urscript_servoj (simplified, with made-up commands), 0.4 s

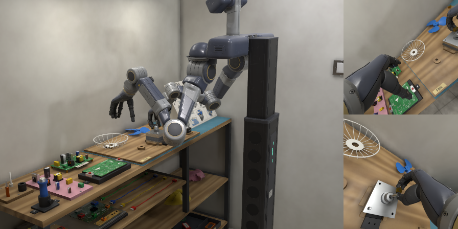R joints 8 40 -71 94 3 -95 72, 468 17 909, 0 0 -100, 99 -16 0, 11, tips 13 34 123, 24 60 125, 7 62 124, -10 41 57, -21 40 53. L joints 82 45 -56 118 56 -96 -4, 410 335 1041, 0 0 -100, -98 21 0, 96, tips 15 9 124, 21 -102 125, 4 -102 125, -12 -103 122, -27 -100 105. Torso joints 636. Base. Camera -680 1646 1476, 52 -82 -24, -85 -53 -2
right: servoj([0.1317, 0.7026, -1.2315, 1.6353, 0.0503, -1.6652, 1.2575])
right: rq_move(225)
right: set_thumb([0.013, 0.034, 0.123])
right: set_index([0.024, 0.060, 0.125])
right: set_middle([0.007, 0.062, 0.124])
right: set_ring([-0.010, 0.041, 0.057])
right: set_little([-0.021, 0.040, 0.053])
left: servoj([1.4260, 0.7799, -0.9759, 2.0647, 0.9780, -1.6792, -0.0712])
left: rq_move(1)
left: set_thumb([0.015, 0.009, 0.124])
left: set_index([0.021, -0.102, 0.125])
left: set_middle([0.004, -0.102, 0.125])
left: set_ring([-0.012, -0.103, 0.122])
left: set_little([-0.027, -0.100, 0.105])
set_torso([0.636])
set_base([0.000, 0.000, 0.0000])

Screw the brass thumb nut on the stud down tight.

right: servoj([-0.0289, 0.7245, -1.1266, 1.5328, -0.0075, -1.8396, 1.4893])
right: rq_move(254)
right: set_thumb([0.021, 0.052, 0.117])
right: set_index([0.022, 0.053, 0.122])
right: set_middle([0.006, 0.052, 0.120])
right: set_ring([-0.011, 0.042, 0.056])
right: set_little([-0.022, 0.042, 0.051])
left: servoj([1.4260, 0.7790, -0.9764, 2.0668, 0.9776, -1.6797, -0.0697])
left: rq_move(2)
left: set_thumb([0.015, 0.008, 0.124])
left: set_index([0.021, -0.103, 0.125])
left: set_little([-0.028, -0.102, 0.104])
set_base([0.000, 0.000, -0.0001])
